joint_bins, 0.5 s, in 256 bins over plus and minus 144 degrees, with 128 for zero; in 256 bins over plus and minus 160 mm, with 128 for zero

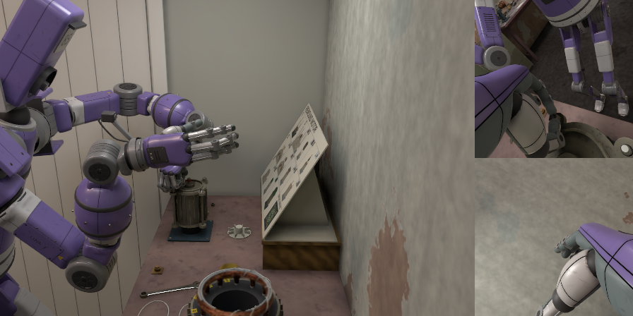R joints 60 -3 15 136 8 -70 79, 545 -237 490, 83 53 17, 52 -85 10, 96, tips 15 -12 123, 21 106 124, 4 106 125, -13 107 122. L joints 118 50 -102 91 129 -86 -101, 431 186 162, 0 -1 -100, 73 68 -1, 2, tips 18 -34 106, 20 -57 108, 7 -45 63, -10 -44 55. Torso joints 448. Base. Camera 525 -1099 747, 7 93 -35, 100 -8 0

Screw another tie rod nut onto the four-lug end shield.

127 128 128 128 128 128 128 255 128 128 128 128 128 128 128 128 128 128 128 128 131 116 123 128 118 111 91 0 128 128 128 128 128 128 128 128 128 128 128 128 130 128 128 128
